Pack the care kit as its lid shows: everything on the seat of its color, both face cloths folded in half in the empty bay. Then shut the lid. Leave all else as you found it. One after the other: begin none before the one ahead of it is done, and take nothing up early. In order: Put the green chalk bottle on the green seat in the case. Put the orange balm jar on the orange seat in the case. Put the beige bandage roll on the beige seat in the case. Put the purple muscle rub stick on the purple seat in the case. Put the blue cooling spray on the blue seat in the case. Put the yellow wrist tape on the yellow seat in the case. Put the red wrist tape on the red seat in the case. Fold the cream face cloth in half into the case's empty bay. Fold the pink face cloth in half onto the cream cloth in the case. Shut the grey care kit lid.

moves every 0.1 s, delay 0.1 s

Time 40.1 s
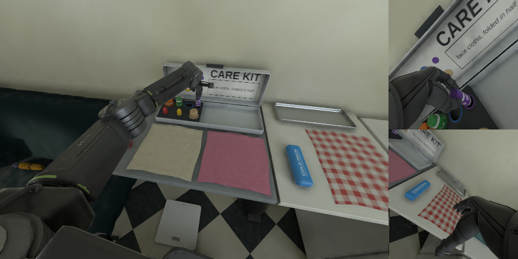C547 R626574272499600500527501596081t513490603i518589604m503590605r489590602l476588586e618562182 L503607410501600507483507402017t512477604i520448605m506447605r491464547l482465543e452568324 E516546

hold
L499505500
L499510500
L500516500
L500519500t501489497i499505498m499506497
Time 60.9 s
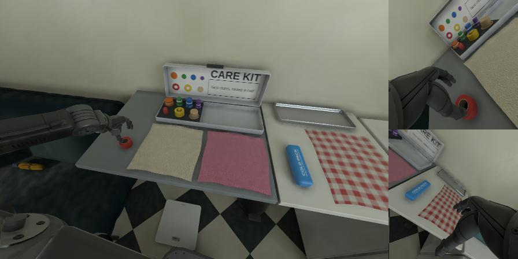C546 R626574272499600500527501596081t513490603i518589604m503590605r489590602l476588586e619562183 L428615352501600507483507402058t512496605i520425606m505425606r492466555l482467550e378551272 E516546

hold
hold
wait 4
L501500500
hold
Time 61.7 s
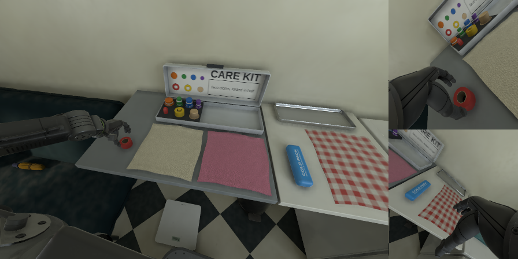C546 R626574272499600500527501596081t513490603i518589604m503590605r489590602l476588586e619562183 L426617351501600506483507402058t512496605i520425606m505425606r492466555l482467550e377548270 E516546

hold
hold
hold
L500507498
L500515498t500498500i500501500m500503500
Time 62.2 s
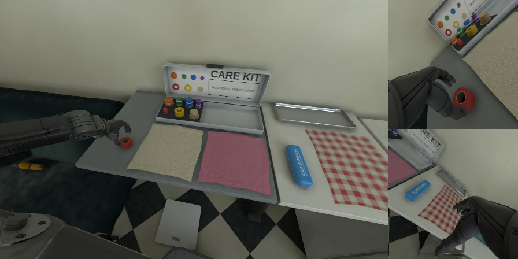C546 R626574272499600500527501596081t513490603i518589604m503590605r489590602l476588586e619562183 L427617351501600506483507402058t512496605i520425606m505425606r492466555l482467550e377549270 E516546

L500520497t500492500i500507500m500508500
L499520498t500489500i500511500m500510500
L500514498t500496500m500505500
Lt500501500
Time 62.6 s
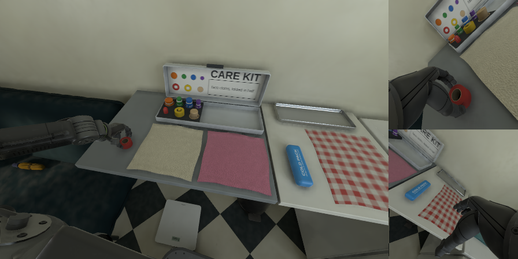C546 R626574272499600500527501596081t513490603i518589604m503590605r489590602l476588586e619562183 L427622350501600506483506402045t512490605i520432606m505432606r492466555l482467550e377551271 E516546

Lt501496500i499501500m500503499
Lt501489499i499504499m500506498r500500498l500500498
L499500499t501484498i499507499m500508498
Lr500500497
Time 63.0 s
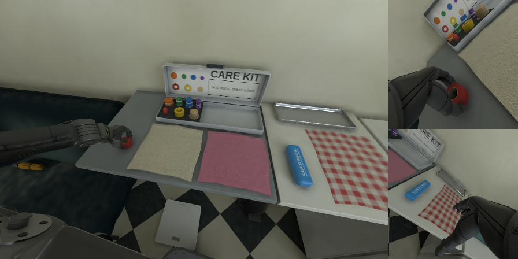C546 R626574272499600500527501596081t513490603i518589604m503590605r489590602l476588586e619562183 L427624350501600507483507402042t512489605i520434606m505434605r492466555l482467549e378552272 E516546

Lt501485498i499508499m500509499l501500498
L500498500r500500498
L500489499m500509498r500500498l500500498
L500478500t500487498i499506499m500508498r500500498l500500498
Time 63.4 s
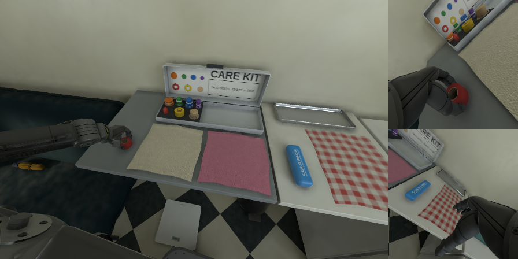C546 R626574272499600500527501596081t513490603i518589604m503590605r489590602l476588586e619562183 L427624350501600506483506402041t513488605i520435605m505434606r492466552l483467547e378551272 E516546

L502462503t500489498i500505499m500506498r500500498
L507453508r500500498l500499498
L517455521m500506499r500499498
L528466534t501487499
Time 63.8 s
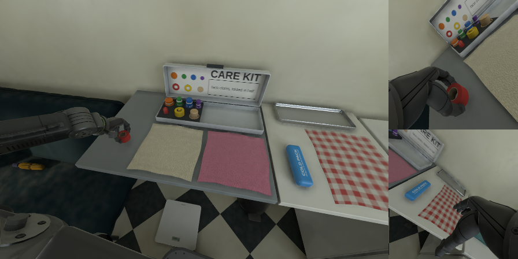C546 R626574272499600500527501596081t513490603i518589604m503590605r489590602l476588586e619562183 L428613352501600507483507402041t512489604i520436605m505435605r492466549l482466544e377549270 E516546

L536480544t501486498i499505499m500507498l500499499
L540490550t501484498i499506499m500508498r499499499e528549553
L542496552i499507499
L543498552
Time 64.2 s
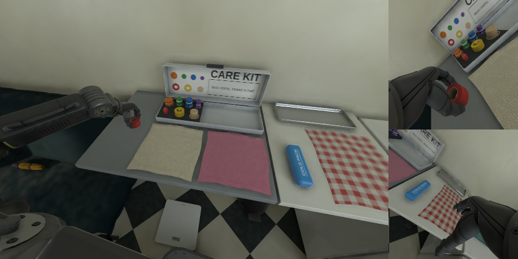C546 R626574272499600500527501596081t513490603i518589604m503590605r489590602l476588586e619562183 L437606364501600506483506402041t512489604i520436605m506435605r492465548l482465543e382561282 E516546

L544499552r500499499
L543499552
L542500551
L540501549
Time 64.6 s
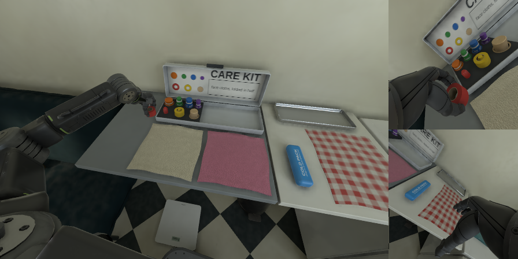C547 R626574272499600500527501596081t513490603i518589604m503590605r489590602l476588586e619562182 L452606383501600505483506402041t512489604i520436605m506435605r491464547l482465543e396572299 E516546

L533505540
L524508530
L514508517
L506505508
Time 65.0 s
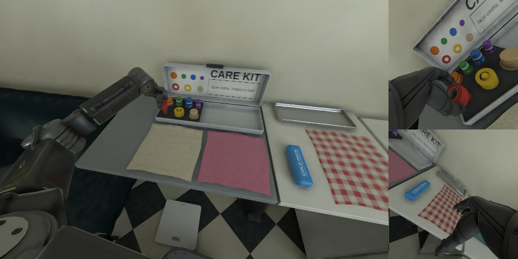C547 R626574272499600500527501596081t513490603i518589604m503590605r489590602l476588586e619562182 L462608395501600505483505402041t512489604i520436605m506435605r491464547l482465543e411576310 E516546

Lt501486498i499505499
Lt500489499i499504500m499506499
hold
hold
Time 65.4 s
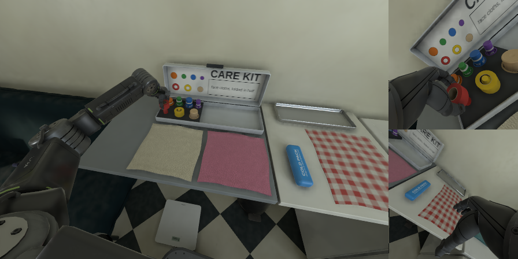C547 R626574272499600500527501596081t513490603i518589604m503590605r489590602l476588586e619562182 L463608397501600506483506402041t512489604i520435605m505434605r491464547l482465543e413577311 E516546

Lm500506499
hold
L498499499
hold
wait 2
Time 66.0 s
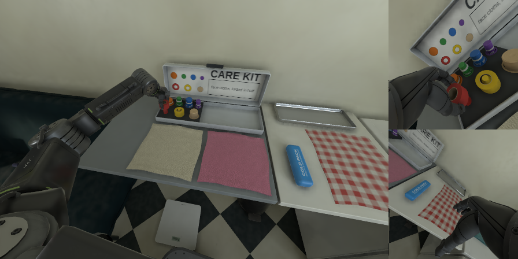C547 R626574272499600500527501596081t513490603i518589604m503590605r489590602l476588586e619562182 L463609397501600506483507402041t512489604i520435605m505434606r491464547l482465543e413577311 E516546

hold
L500503500
L501507501
L501513501
L501518501
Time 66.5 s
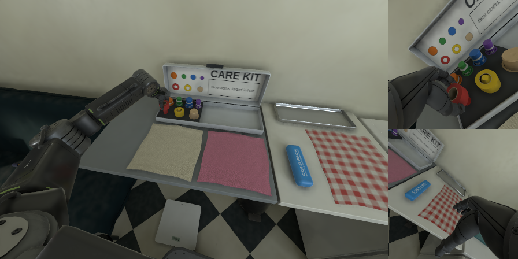C547 R626574272499600500527501596081t513490603i518589604m503590605r489590602l476588586e619562182 L463609397501600506483506402041t512489604i520435605m505434606r491464547l482465543e413577311 E516546

L500521500
L500521500t500491499i500504499m500505499e501504499
L500516499t500497500i500501500m500501500e500503499
L499510499t500501500i500499500m500499500
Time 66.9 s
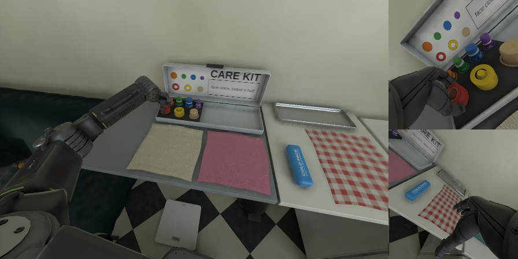C547 R626574272499600500527501596081t513490603i518589604m503590605r489590602l476588586e619562182 L463616397501600506483506402042t512489604i520436605m505434606r491464547l482465543e414579311 E516546

Lt500501500i500498500m500498500
Lt500501500i500498500m500498500
Lt500502500i500497500m500497500
Lt500505500i500493500m500494500r500501501l500500501
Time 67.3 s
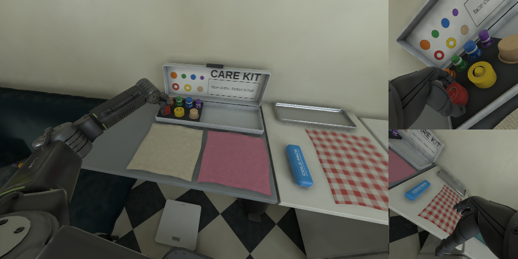C547 R626574272499600500527501596081t513490603i518589604m503590605r489590602l476588586e619562182 L463618397501600506483507402046t512491605i520433605m505432606r491464547l482465543e414579311 E516546

Lr500502503l501502502
Lt501503500r500501505l500502504
Lt501501500l500501503
Ri501500500r500493501l500499501 Lr500500502
